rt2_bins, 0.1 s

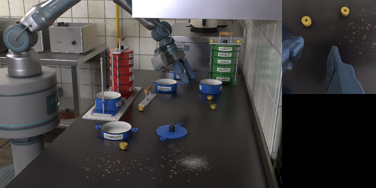R 789 11 93, 48 -22 -85, -49 -87 -5, 45. Base. Camera 770 -1426 505, -12 94 -32, 99 13 0

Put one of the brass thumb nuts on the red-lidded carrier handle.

0 145 128 120 126 128 139 129 128 128 128
